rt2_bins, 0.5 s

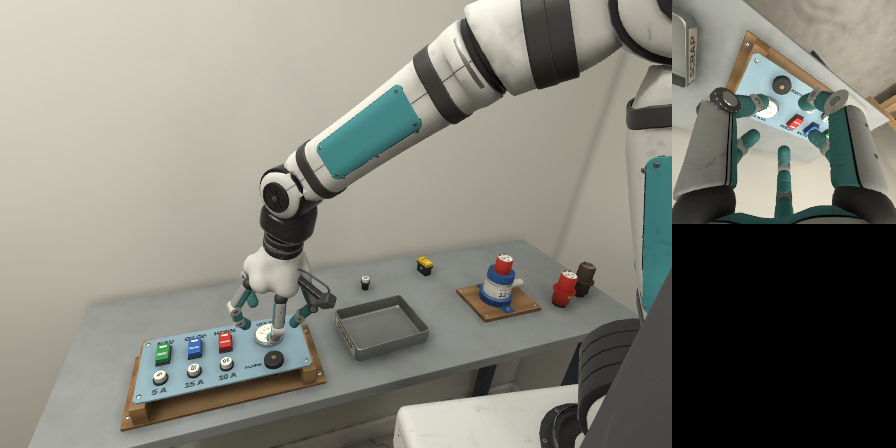R 371 375 159, 15 18 -97, 19 96 21, 67, tips 0 -42 147, 39 -13 147, 24 33 146, -24 33 147, -39 -13 147. Base. Camera -136 349 590, 88 -15 -46, -15 -99 2

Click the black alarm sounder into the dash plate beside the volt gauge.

0 127 128 181 165 98 125 95 128 118 128 137 126 128 134 135 128 122 135 128 119 126 128 128 128 128
